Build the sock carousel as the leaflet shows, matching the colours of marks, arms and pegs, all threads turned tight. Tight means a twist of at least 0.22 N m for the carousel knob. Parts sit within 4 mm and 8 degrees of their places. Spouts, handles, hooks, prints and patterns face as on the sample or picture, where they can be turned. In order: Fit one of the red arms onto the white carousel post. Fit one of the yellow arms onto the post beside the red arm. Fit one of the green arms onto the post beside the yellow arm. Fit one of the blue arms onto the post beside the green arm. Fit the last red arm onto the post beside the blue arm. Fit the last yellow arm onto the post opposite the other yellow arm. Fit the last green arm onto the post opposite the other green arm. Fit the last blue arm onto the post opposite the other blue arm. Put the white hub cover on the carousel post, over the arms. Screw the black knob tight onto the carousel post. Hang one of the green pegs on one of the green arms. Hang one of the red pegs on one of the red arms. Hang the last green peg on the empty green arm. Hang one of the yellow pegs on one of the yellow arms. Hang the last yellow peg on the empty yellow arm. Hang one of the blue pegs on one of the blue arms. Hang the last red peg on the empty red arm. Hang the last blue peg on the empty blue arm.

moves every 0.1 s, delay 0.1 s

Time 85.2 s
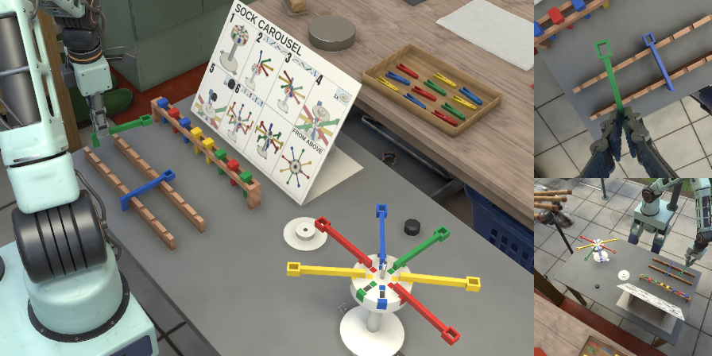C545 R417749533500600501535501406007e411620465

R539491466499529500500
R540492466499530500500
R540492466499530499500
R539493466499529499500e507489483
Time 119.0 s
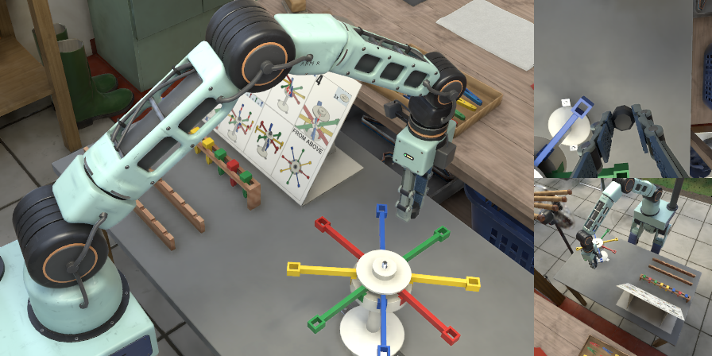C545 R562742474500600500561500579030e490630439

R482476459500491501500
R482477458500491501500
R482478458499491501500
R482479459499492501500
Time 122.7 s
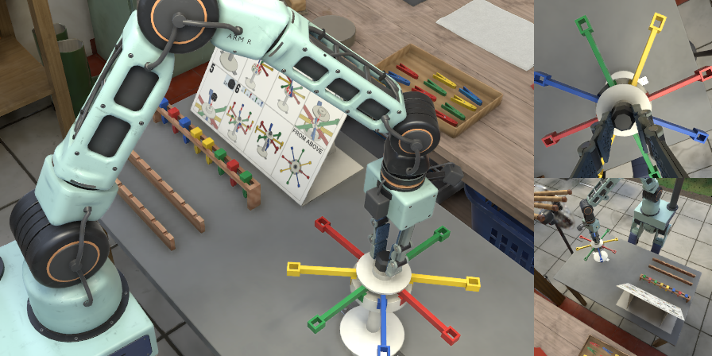C545 R547732438501600501533501406030e472616437

R501503499499553501500
R501503499499552501500
R500503499499553501500
R500503499499553501500e500509520
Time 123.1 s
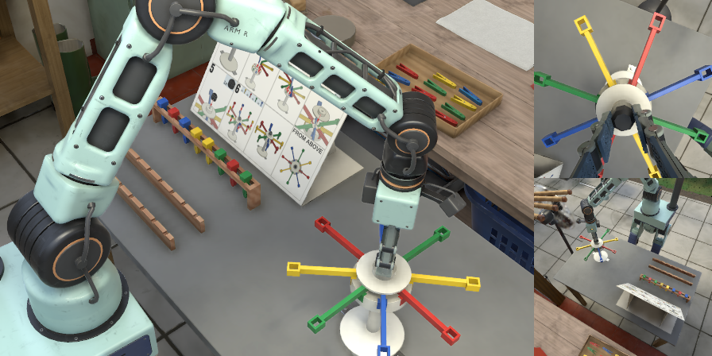C545 R547732438501600501456501410030e471618443

R500503499499553501500
R500503499499552501500
R500502499500552501500
R500502499500552501500
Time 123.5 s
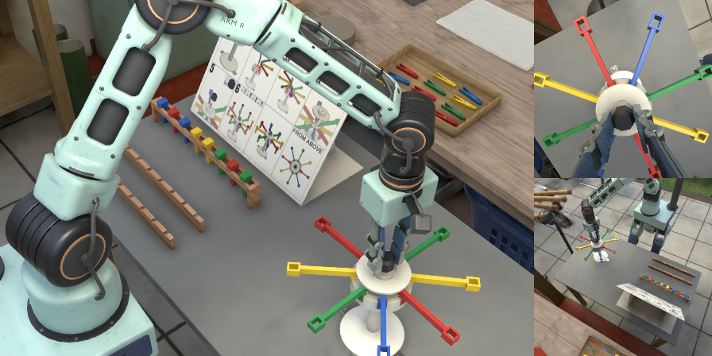C545 R547732437501600500405501468030e470621450

R500502500500553501500
R500502500500553501500e502515522
R500502500500552501500
R501502500500552501500
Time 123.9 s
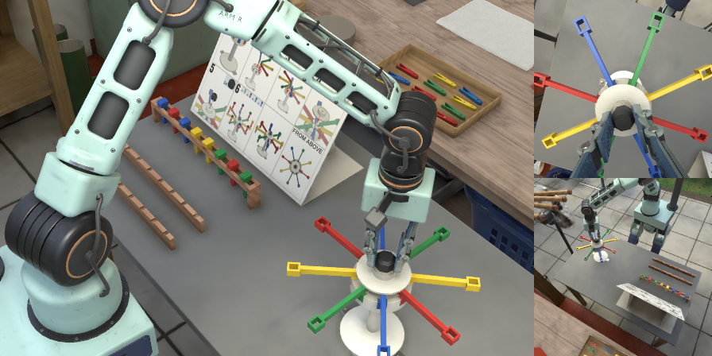C545 R547732437501600500410501544030e469625459

R501502500500554501500
R501502500500549501500
R501502500501531500500
R501502500501511500500
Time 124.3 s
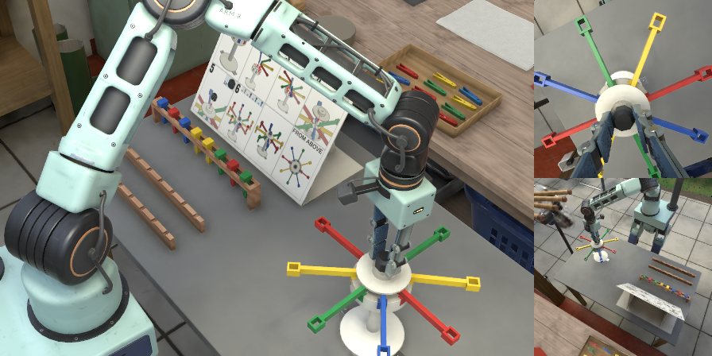C545 R547732438500600499462501592030e469630465

hold
hold
R501502500500501500514
hold
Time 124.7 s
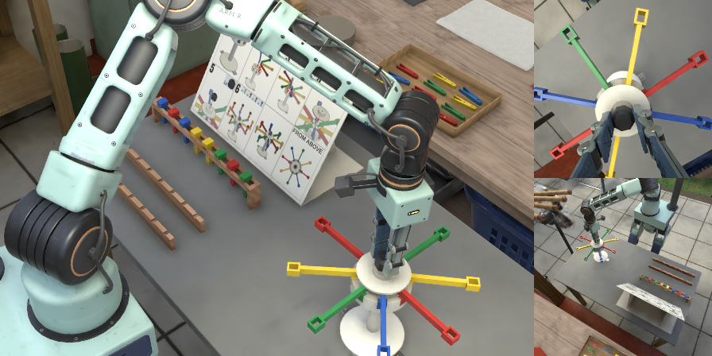C545 R547732438500600499466501594031e469631466

R501502500501500501500
hold
hold
hold
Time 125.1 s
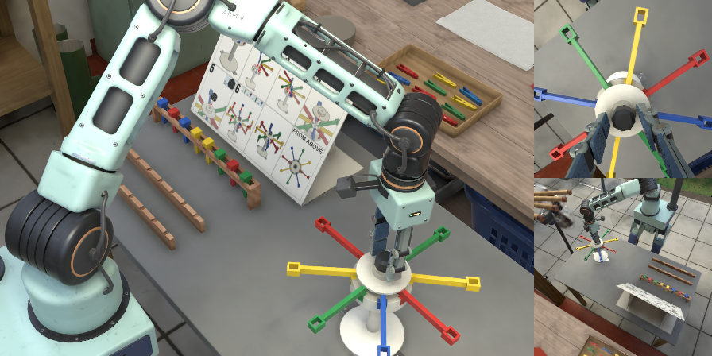C545 R547733438499600500466500594045e470631465

R500499500500488499500
R500500500500468500500
R499500499500454500500
R501500499500449500500e500488484
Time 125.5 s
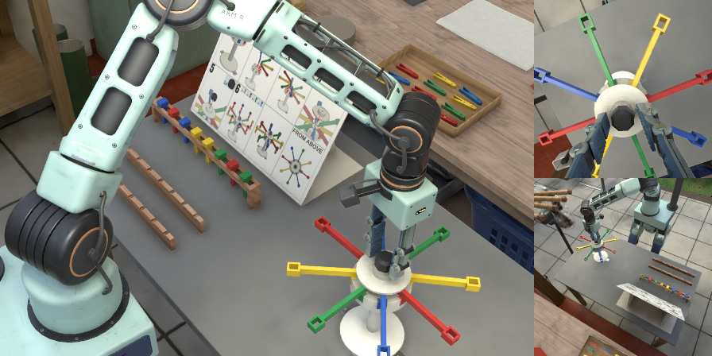C545 R547733437500600500431500572045e470627461

R500499499500448500500
R500500500500448500500
R500500499501449501500
R500500500501448501500
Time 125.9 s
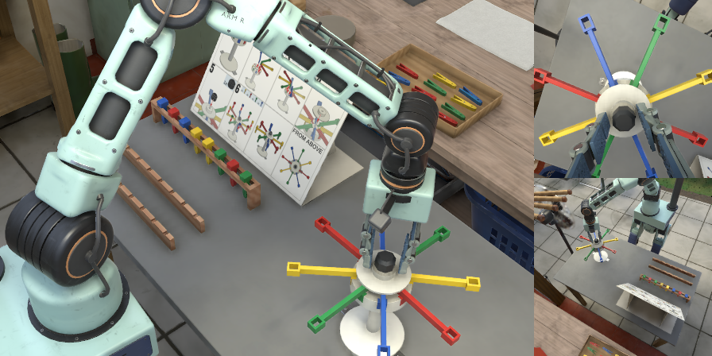C545 R547733437500600500400500502045e471623453

R501499500500448500500
R500499500500449500500
R500500500501448500500e502494486
R501500500501449500500
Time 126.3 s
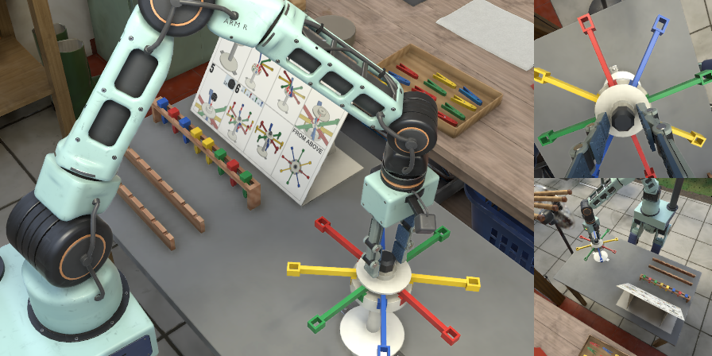C545 R547732437500600500428500431045e471619446

R501500500500448500500
R501499500500449500500
R500500500500448500500
R500500501501449500500
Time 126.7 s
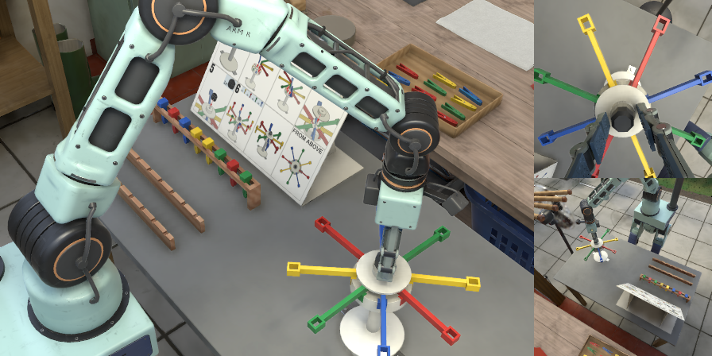C545 R548732437501600500498500400045e472617439

R500500501501448501500
R500500500500448500500
R500500501500448500500
R500499501500449500500
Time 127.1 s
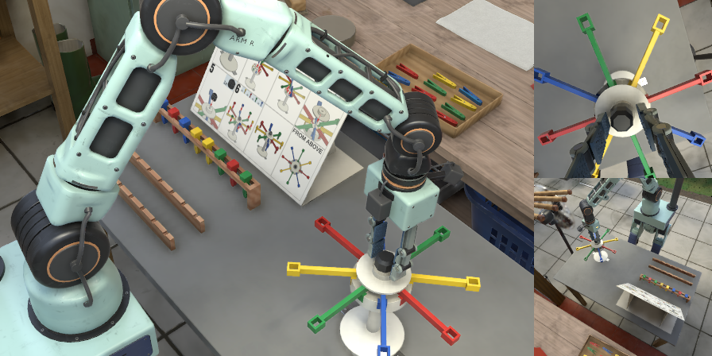C545 R548732438500600500569500428045e473616433

R500500501501448500500
R499500500501448500500e501499491
R499499500500449500500
R499499501500450500500
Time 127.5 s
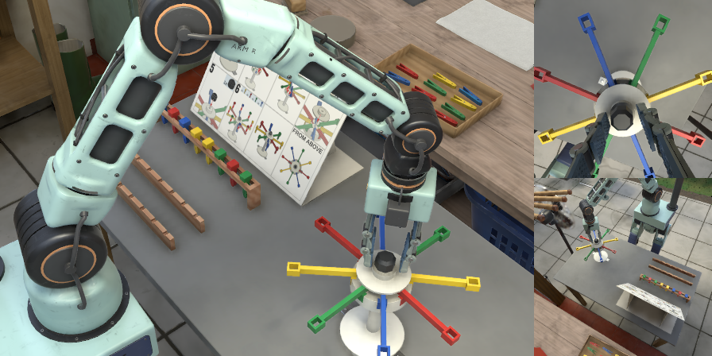C545 R547732438500600500600500498045e474615429

R500500500500448501500
R500500499500448501500
R499500500501448500500
R499500500501448500500
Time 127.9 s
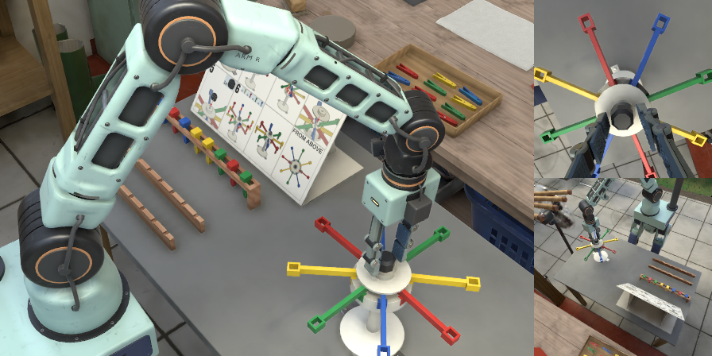C545 R547732438500600500572500569045e475615424

R499500500501459500500
R500500500500481500500
R500500500
hold
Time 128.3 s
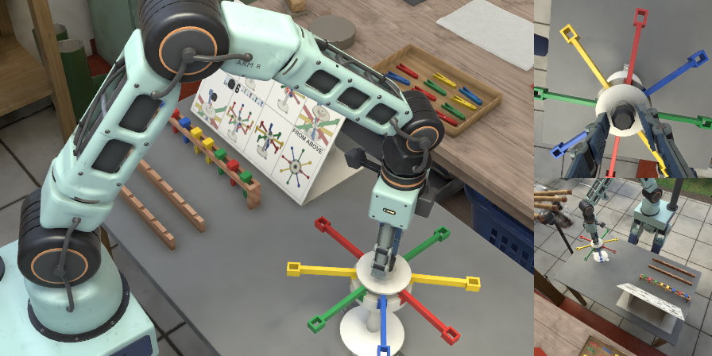C545 R547732438500600500542500591045e475614421

hold
R500500500500500500460
R500500500500500500460
R500500500500500500460
R500501500500501500466
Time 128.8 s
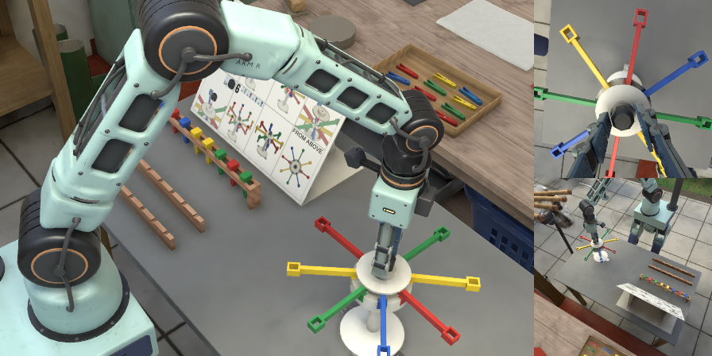C545 R547732438500600500542500591032e475614421

hold
hold
R500500500500511500500
R500501500500532500500
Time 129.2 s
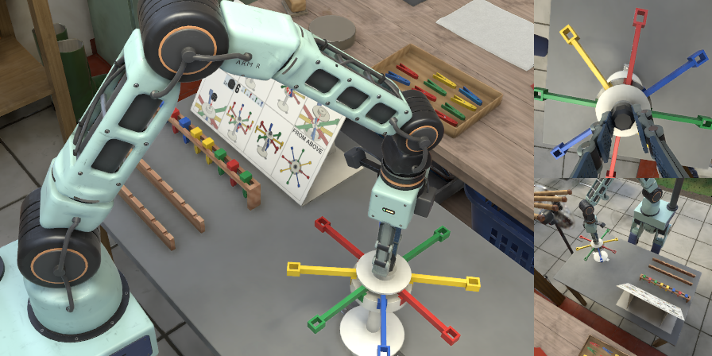C545 R547732438500600500545500590030e475614422

R500501500500547500500
R501501500500551500500
R501500500499551500500
R501500500499551500500e498501515
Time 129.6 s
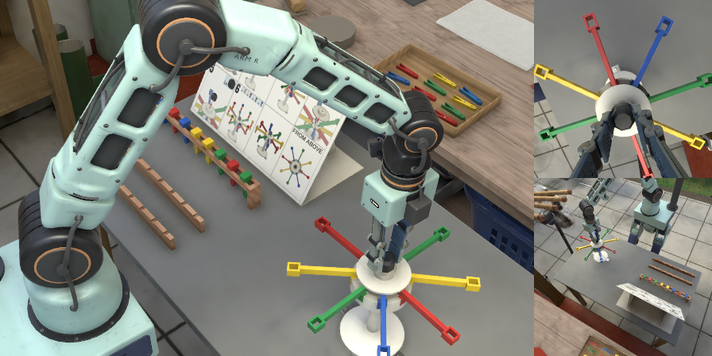C545 R547732438500600500592500540030e474615426

R501500500499551500500
R501500500499552500500
R501500499499552500500
R501500499499551500500
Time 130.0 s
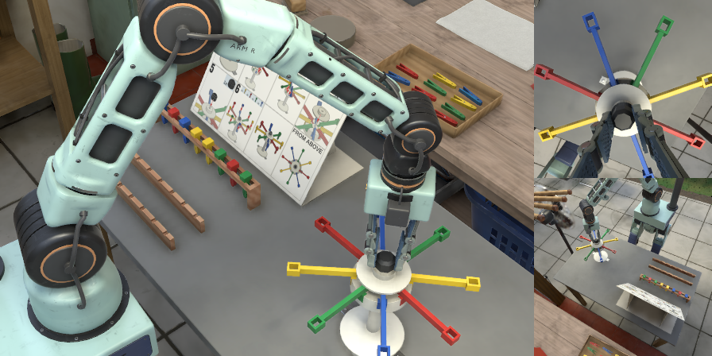C545 R547732438500600501593500464030e473615431

R501500499499552500500
R501500499499552500500
R501500499499551501500
R501500499499551501500
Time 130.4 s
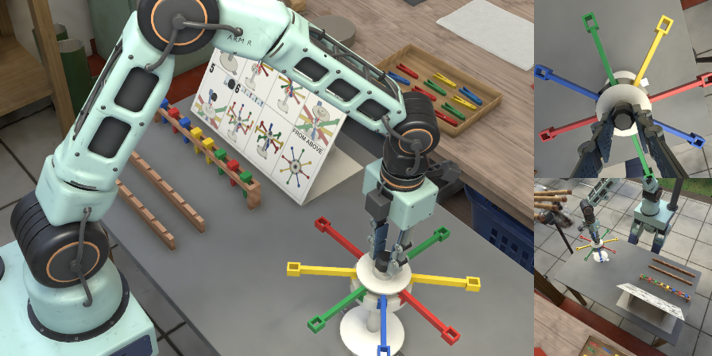C545 R547732438501600501541501409030e472616436

R501500498499552501500e499505517
R500500498499551501500
R500500498499551501500
R500500499499551501500
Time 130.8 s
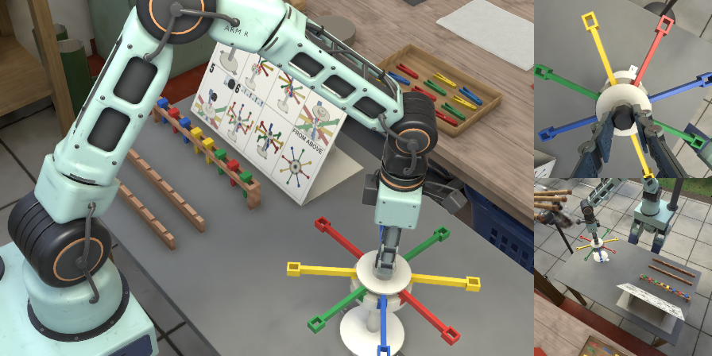C545 R547732438501600501464501407030e471617442

R500500499499552501500
R500500499499551501500
R499500499499551501500
R499500499499552501500e499511520
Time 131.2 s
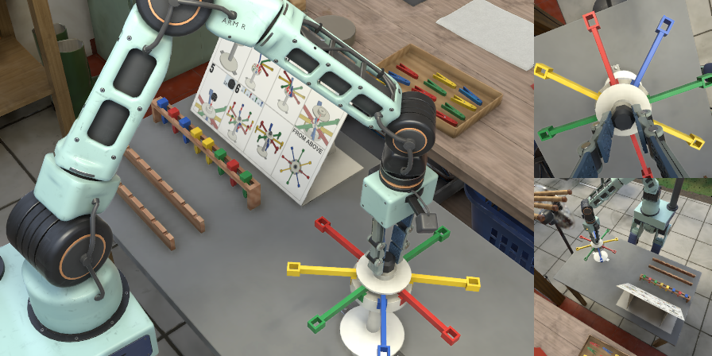C545 R547732438501600500409501459030e470620449

R499500499499552501500
R499500499500552501500
R499500500500551501500
R499499500500552501500
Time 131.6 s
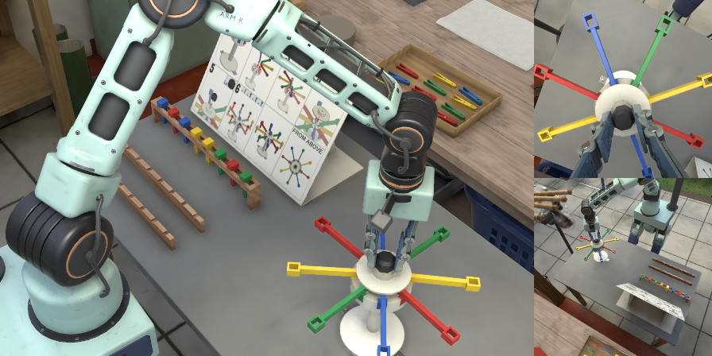C545 R547732437501600500407501536030e469624457

R499499500500552501500e501515521
R500499500500551501500
R500499500500539501500
R500499500500519501500
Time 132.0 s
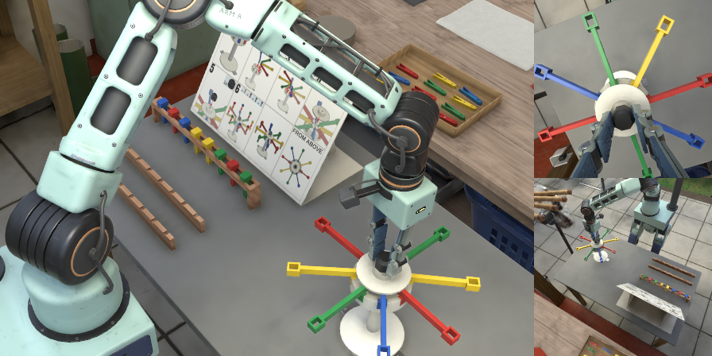C545 R547732438500600500457500590030e469630465

hold
hold
R500499500500500500514
hold
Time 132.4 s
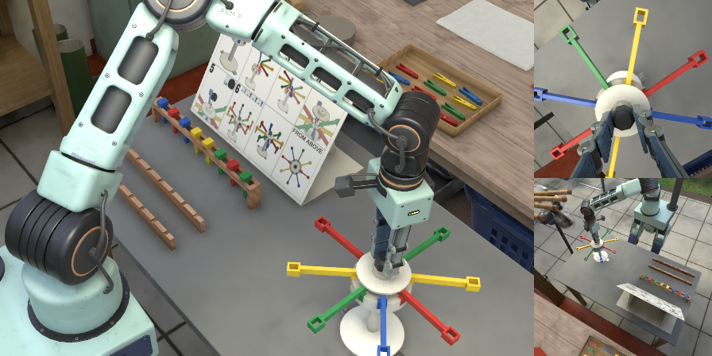C545 R547732438500600500466500594030e469631465

hold
hold
R499501500500496501500
R499501500500478501500
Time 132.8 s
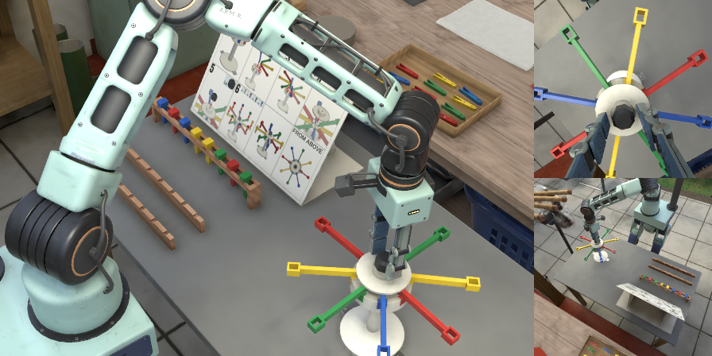C545 R547732438500600500465500594044e470630465

R500500499500459500500
R500499499501451500500
R500500500501449500500
R501500500500449500500
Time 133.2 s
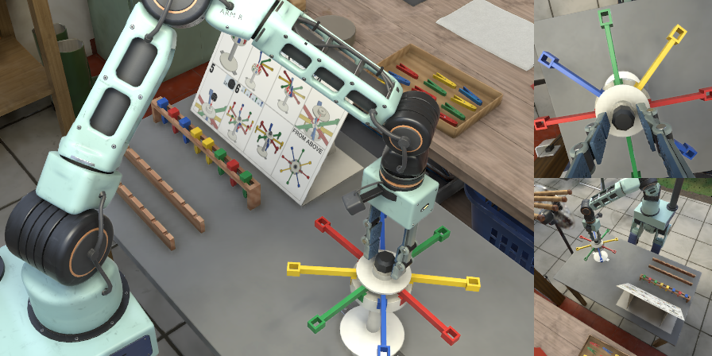C545 R547732437500600500418500557044e470625457

R500500500500448500500
R500500499500448500500e502492485
R500500499500448500500
R501500500500448500500
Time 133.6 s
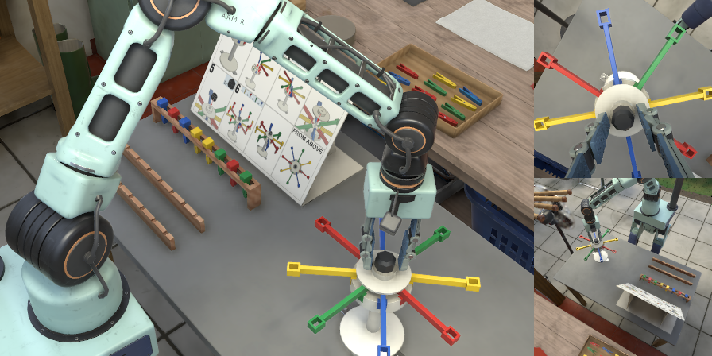C545 R547732437500600500402500482044e470621450

R501500500500449501500
R501500500501449501500
R500500501501450500500
R500500500501450500500
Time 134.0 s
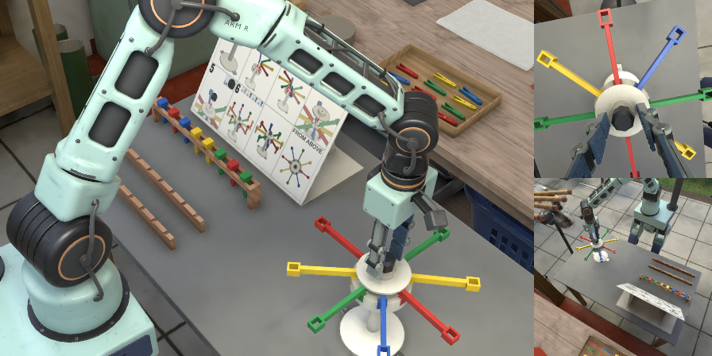C545 R547732437500600500443500418044e472618443

R500500500500448500500
R501500500500449500500
R500500501500448500500e502498490
R500500501501449500500
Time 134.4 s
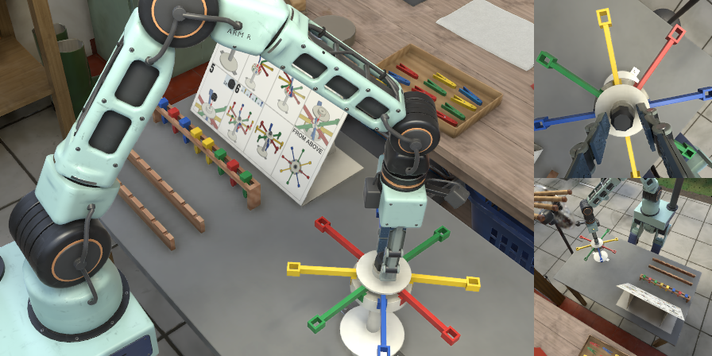C545 R547732437500600500518500402044e472616437

R500500501501449500500
R500500500500449500500
R500500500500449500500
R500500501500448501500
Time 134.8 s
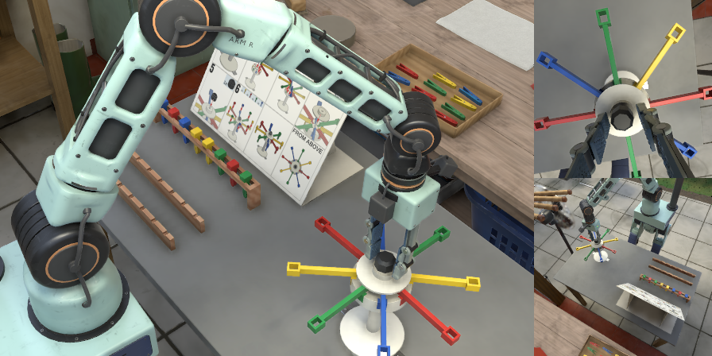C545 R547732438500600500582500443044e473615431

R500500501500449501500
R499500501501448500500
R499500500501448500500
R499500499501449500500
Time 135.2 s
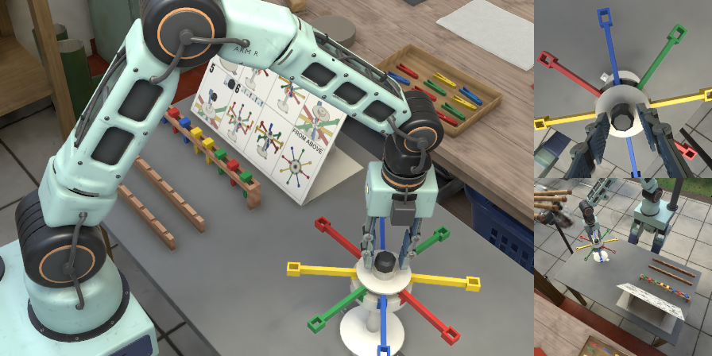C545 R547732438500600500598500518044e474615426

R500500500501448500500
R500500500500448500500e501500493
R499500500500452500500
R499501501500470500500
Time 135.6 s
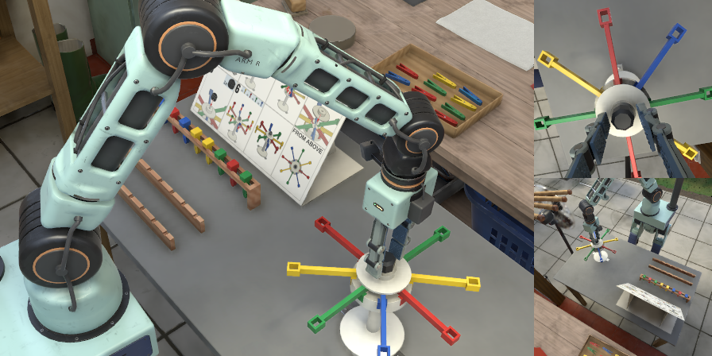C545 R547732438500600500557500582044e475615422

hold
R500500500500499500500
hold
R500500499500500500460
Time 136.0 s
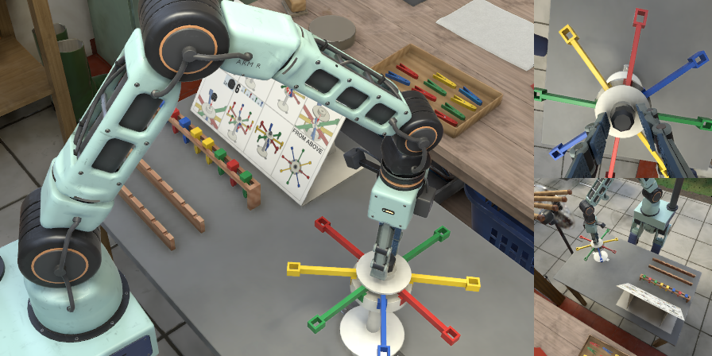C545 R547732438500600500542500591044e475615422

R500500499500500500460
R500500499500500500460
R500500500500500500465
hold
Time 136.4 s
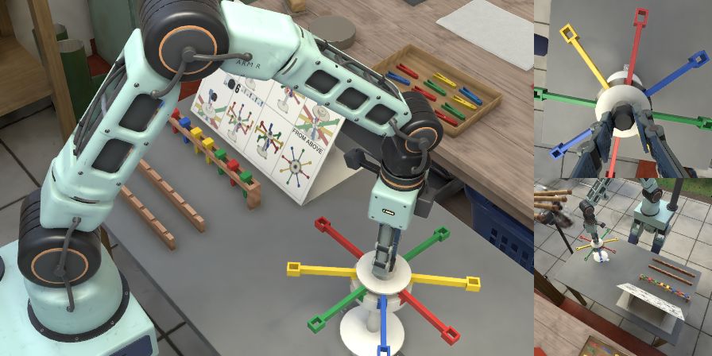C545 R547732438500600500542500591031e475615421

hold
R500500500500504500500
R500500500500522500500
R501500500500542500500
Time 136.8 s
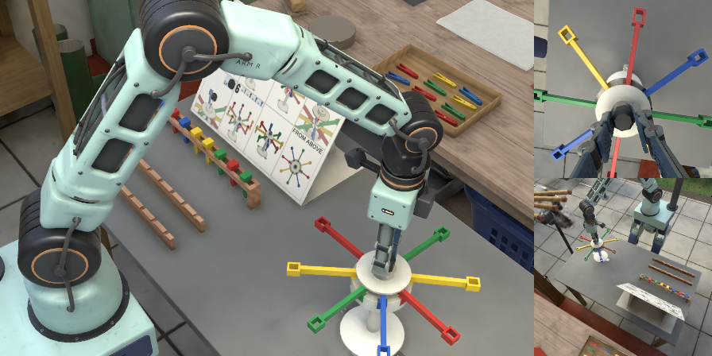C545 R547732438500600500555500584030e475615422

R501500500500550500500
R501500500499551500500
R501500500499551500500
R501500500499551500500
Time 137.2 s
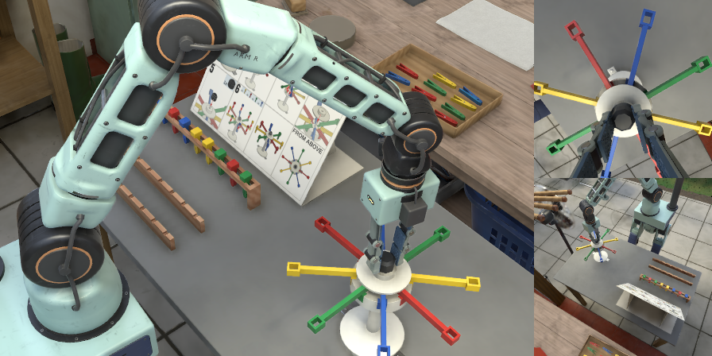C545 R547732438500600501598500522030e474615426

R501500499499551500500
R501500499499552500500
R501500499499551500500e498502515
R501500499499552500500
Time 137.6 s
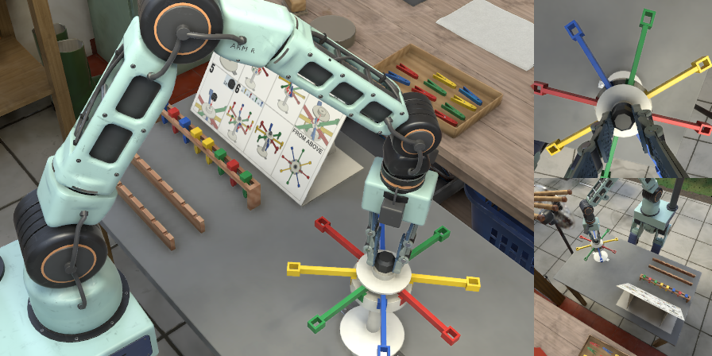C545 R547732438500600501585500447030e473615431

R501499498499552500500
R501499498499552501500
R501499498499552501500
R501499498499551501500
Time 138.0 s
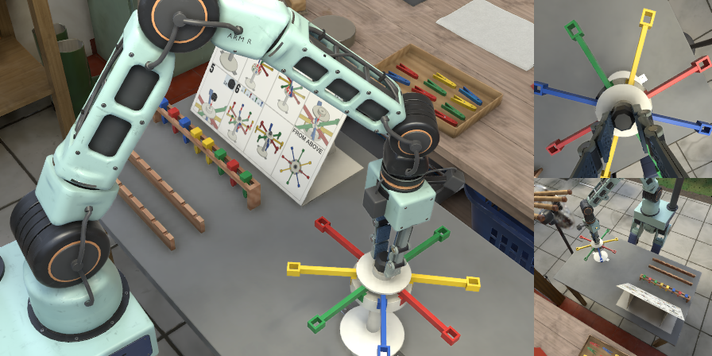C545 R547732438501600501521501402030e472616437

R500499498499551501500
R500499498499552501500
R500499498499552501500e499507519
R500499498499552501500
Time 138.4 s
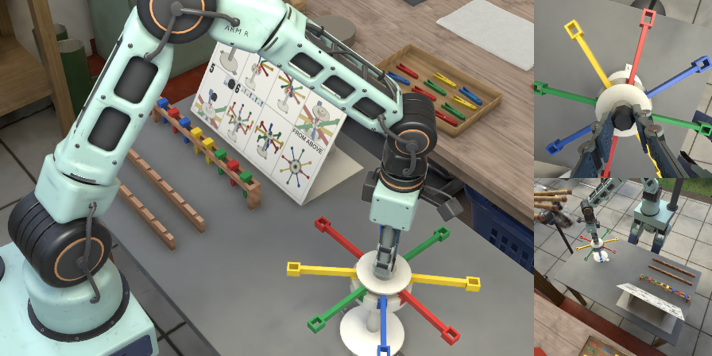C545 R547732438501600501447501415030e471618443

R500499498499552501500
R500499498499551501500
R499499498499551501500
R499499499500551501500
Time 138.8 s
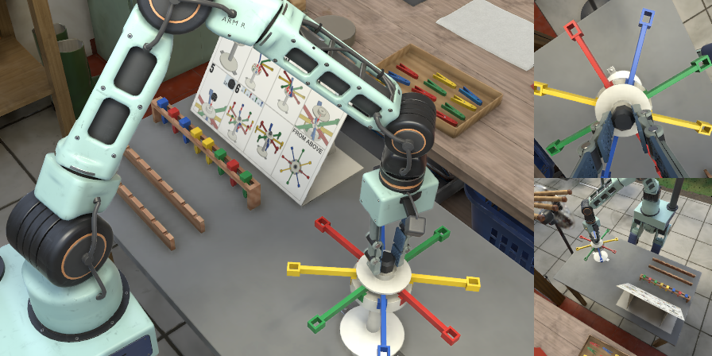C545 R547733437501600500403501478030e470621450

R499499499500552501500
R499499499500552501500e500513521
R500499499500552501500
R500499499500552501500
